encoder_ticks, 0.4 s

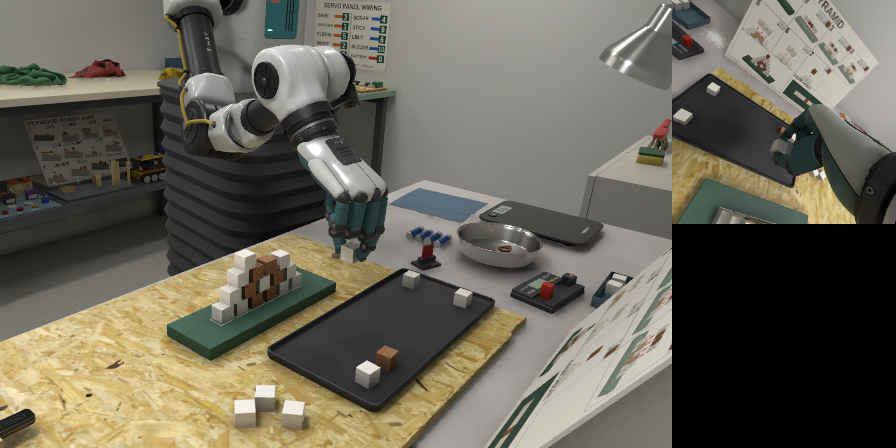R joints 40 15 84 18 -83 -7, 622 -321 128, 1 0 -100, 99 10 1, 7, tips 15 31 124, 15 61 125, 7 44 67, -10 41 60, -21 40 54. Torso joints 297. Base. Camera 1059 -803 399, -65 67 -35, 70 71 6
2498,2218,3009,2255,1107,1972,7,15,31,124,15,61,125,7,44,67,-10,41,60,-21,40,54,297,0,0,2048

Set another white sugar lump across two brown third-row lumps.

2349,2416,3220,2455,1069,2051,0,16,42,121,17,51,122,7,44,64,-11,43,57,-21,41,52,297,0,0,2048
